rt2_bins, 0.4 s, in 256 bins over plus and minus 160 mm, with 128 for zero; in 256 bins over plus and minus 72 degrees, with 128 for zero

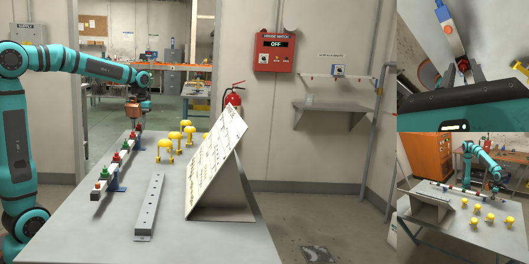R 345 436 90, 0 0 -100, 100 6 0, 36. Camera 864 -1007 446, -16 96 -24, 98 17 4

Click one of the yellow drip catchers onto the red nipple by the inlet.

0 128 128 135 128 128 128 173
